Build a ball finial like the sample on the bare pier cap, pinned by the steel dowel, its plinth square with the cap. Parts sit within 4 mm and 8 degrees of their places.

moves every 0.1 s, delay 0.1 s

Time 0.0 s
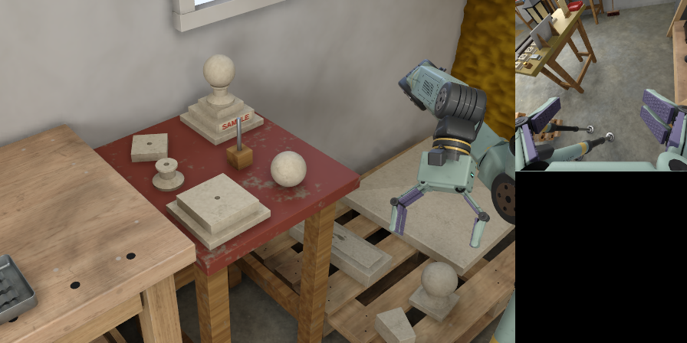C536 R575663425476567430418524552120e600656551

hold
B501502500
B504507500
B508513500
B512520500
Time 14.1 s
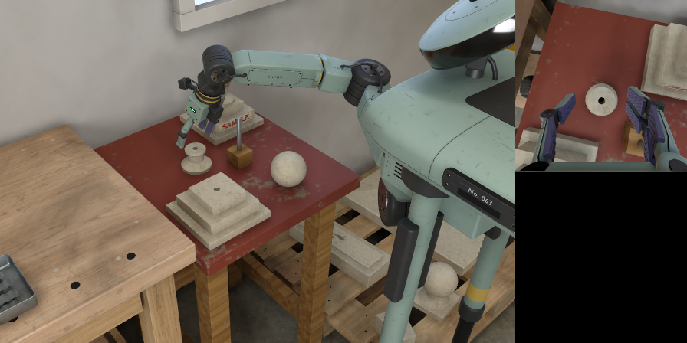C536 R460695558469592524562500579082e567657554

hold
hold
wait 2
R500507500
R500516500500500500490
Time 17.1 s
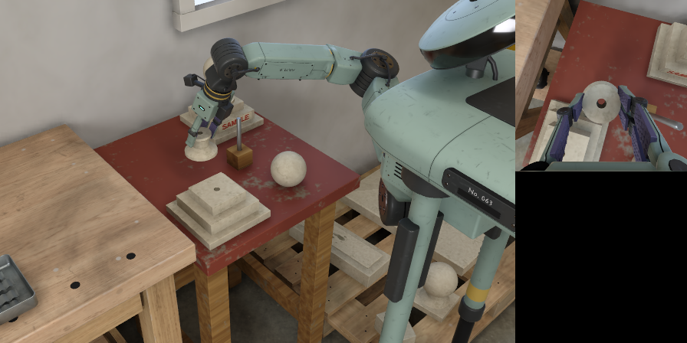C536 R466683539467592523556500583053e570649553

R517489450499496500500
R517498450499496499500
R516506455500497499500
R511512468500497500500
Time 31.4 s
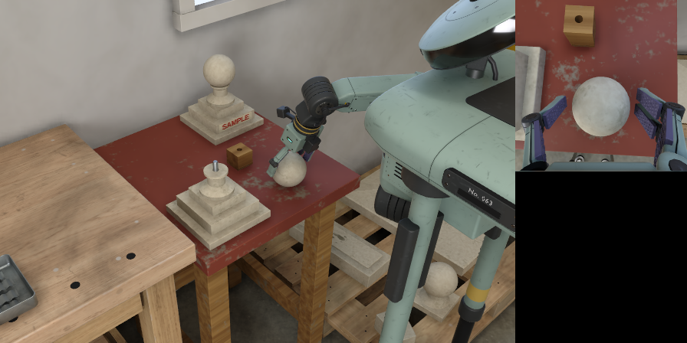C536 R520708541475593527574500568102e623660542

R500511500
hold
hold
R501500500500500500474
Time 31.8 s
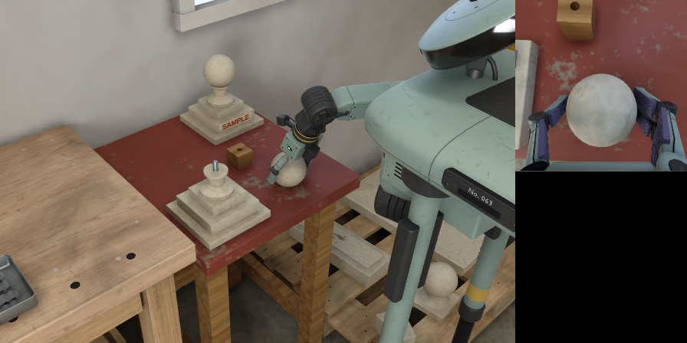C536 R520712541475593527574500568099e623663542

hold
R500500500
hold
hold
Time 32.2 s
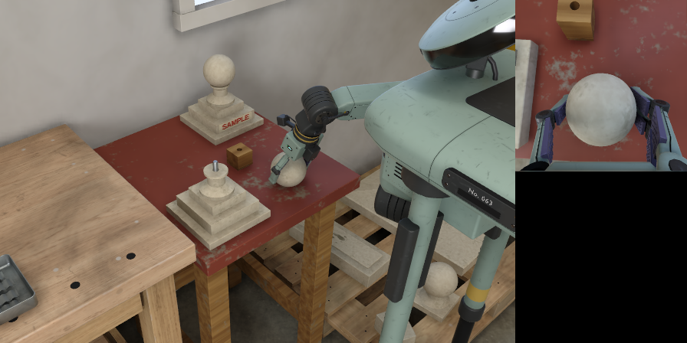C536 R520712541475593527574500568089e624663542

hold
hold
hold
hold
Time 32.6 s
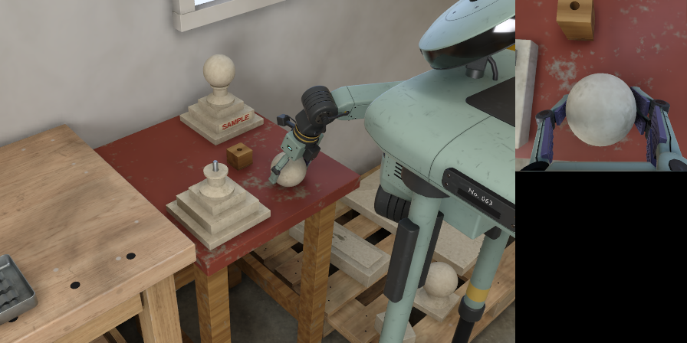C536 R520712541475593527574500568088e624663542

hold
R499489499500499500500
R496477497500498500500
R489465492501496501500
R482457486501495501500
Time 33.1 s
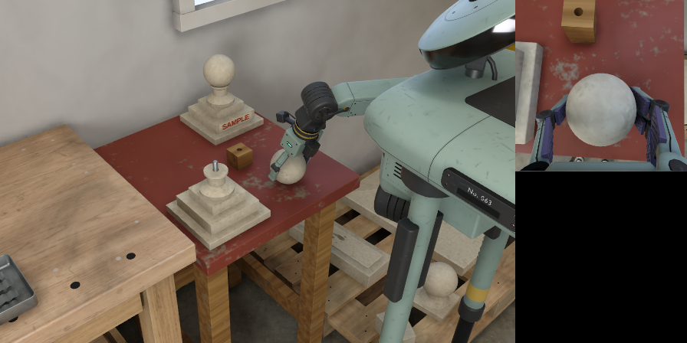C536 R519708541475593526573500569088e623661542

R476456482500494500500
R472458479500493500500
R469462478500493500500
R469465477500494500500
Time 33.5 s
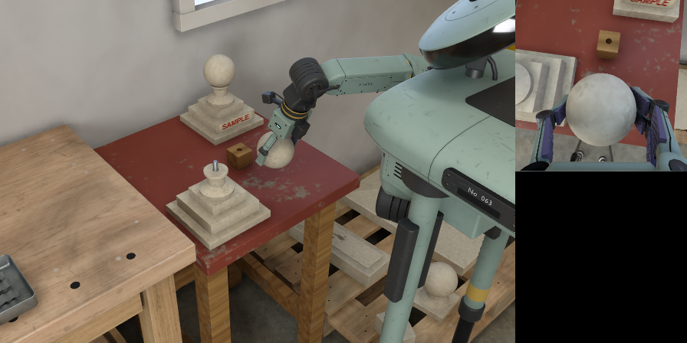C536 R509690533472593525566500575088e611650546

R468466475500494500500e459478505
R466467474500493501500e458480503
R465469473500493501500e452487504
R464472473500494501500e448494504
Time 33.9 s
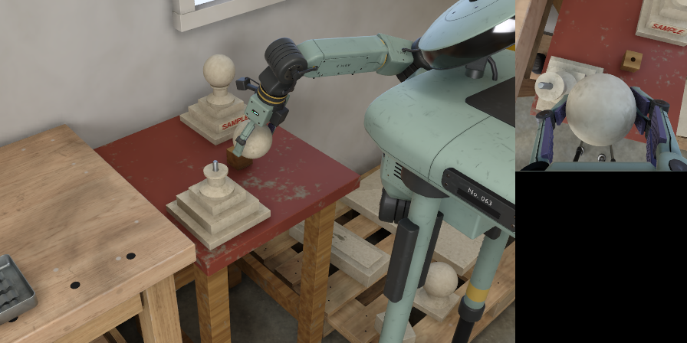C536 R495676523470593522559500581088e593639548

R465478473500494500500
R467485475500494500500
R476496482500495501500
R487505490500497501500
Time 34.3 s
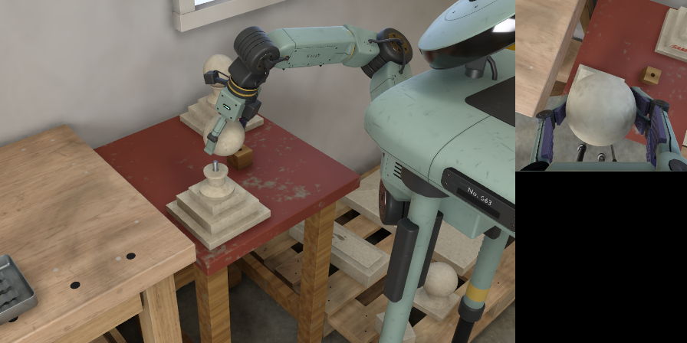C536 R480668511469593519551500586088e572635547

R495505496
hold
hold
R501498500
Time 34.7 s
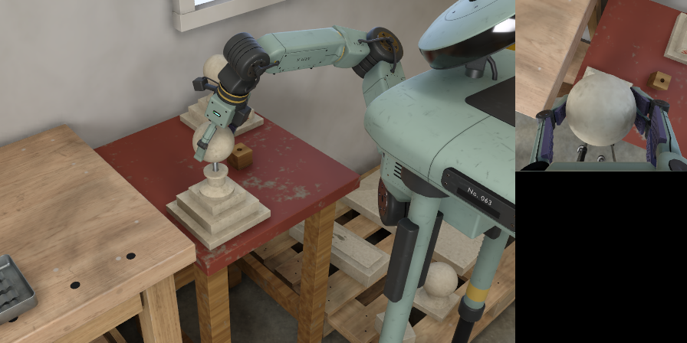C536 R476670509468593518549500587088e568634547

hold
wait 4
R501500499
R501502499
R501503499
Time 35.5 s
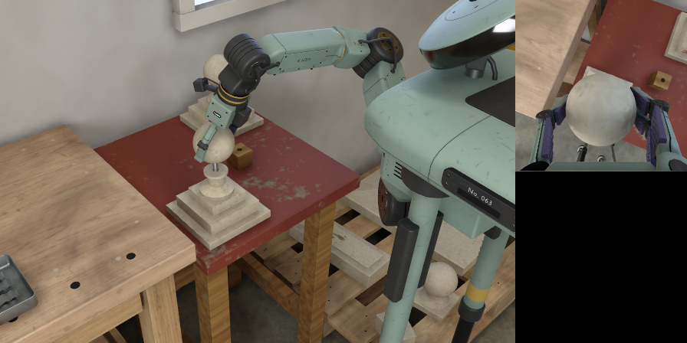C536 R476670508468593518549500587088e568635547

R501503500
R501503500
R501503500
R501503499
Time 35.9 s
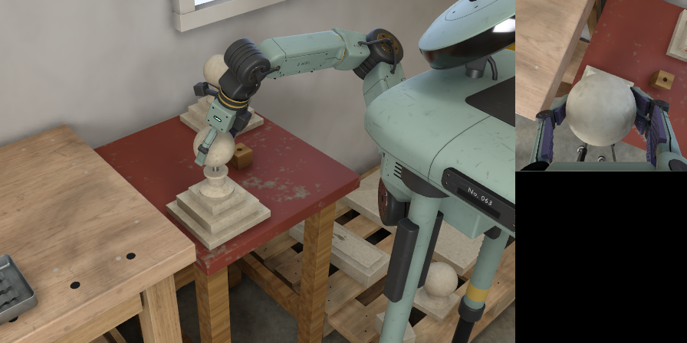C536 R476673509468593518549500587088e568636548

R501503499
R501503500
R501503500
R501503500
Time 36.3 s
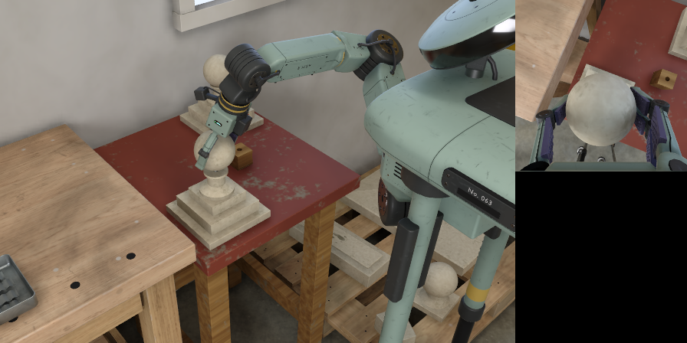C536 R476675509468593518549500587088e569636548

R500503499
R500503499
R501503499
R501503500
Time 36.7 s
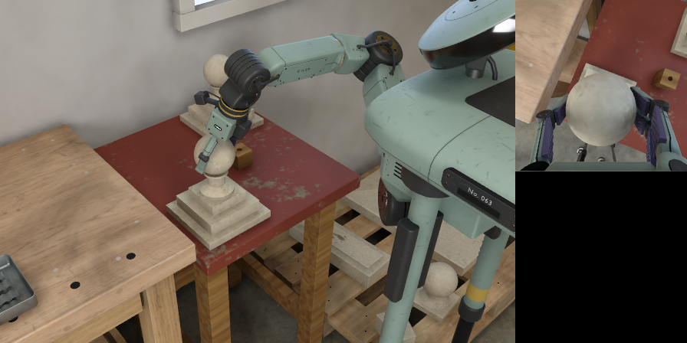C536 R476678508468593518549500587088e569637548

R501501500
R501499500
hold
hold
R500500500500500500510
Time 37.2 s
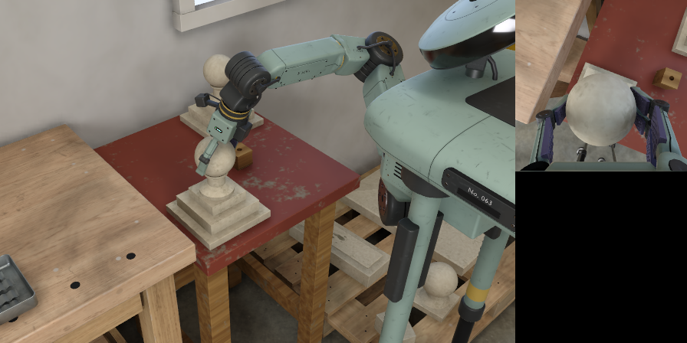C536 R476679508468593518549500587088e569638549

hold
R500500500
hold
hold
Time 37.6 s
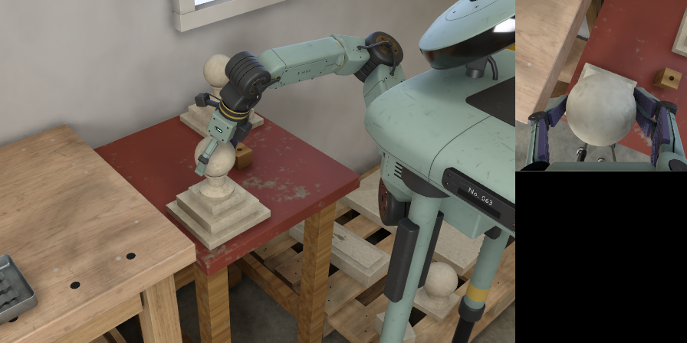C536 R476679508468593518549500587098e569638549

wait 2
R504489498500500500517
R509478495500500500522
R516469492e507491496
R520464489
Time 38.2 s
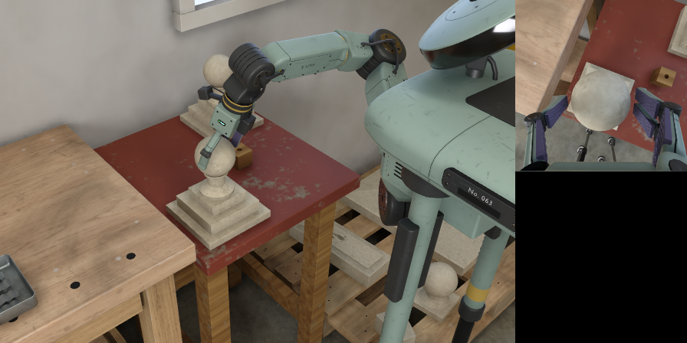C536 R479673507468593518549500587106e570636548

R523462487
R525462486
R521471489
R514479492
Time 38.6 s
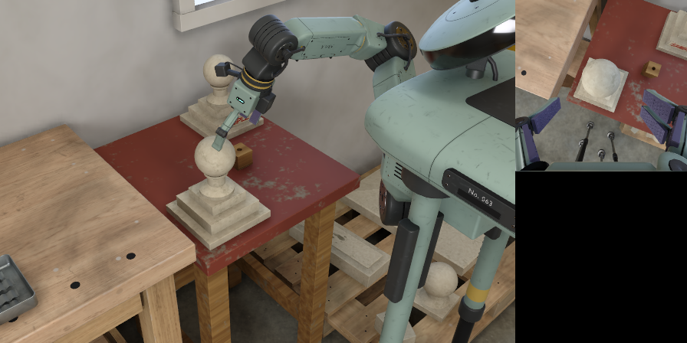C536 R489656501467593518549500587120e575630545

R506490496
hold
hold
hold
